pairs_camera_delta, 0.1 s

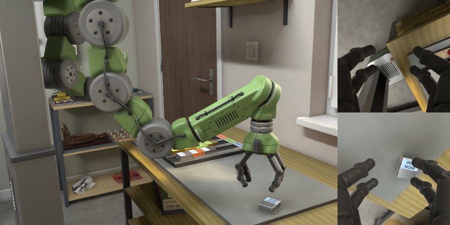R 254 195 973, 3 98 21, 88 8 -47, 57, tips 19 -37 146, 18 37 147, -18 37 146, -18 -36 146. L -220 2 1642, 4 97 23, 100 -3 -6, 58, tips 18 38 147, 18 -37 147, -18 -37 147, -18 36 147. Base. Camera 498, -4 -97 -23

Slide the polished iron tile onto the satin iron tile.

R: position x=+18 y=+11 z=-29 rotation rx=+1.0 ry=+12.3 rz=+2.0 grip=+1 thumb thumb_x=+0 thumb_y=+0 thumb_z=+0 index index_x=+0 index_y=+0 index_z=+0 middle middle_x=+0 middle_y=+0 middle_z=+0 ring ring_x=+0 ring_y=+0 ring_z=+0 | L: position x=+0 y=+0 z=+0 rotation rx=+0.0 ry=+0.0 rz=+0.1 grip=+1 thumb thumb_x=+0 thumb_y=+0 thumb_z=+0 index index_x=+0 index_y=+0 index_z=+0 middle middle_x=+0 middle_y=+0 middle_z=+0 ring ring_x=+0 ring_y=+0 ring_z=+0 | base forward=+0 left=+0 turn_left=+0.0
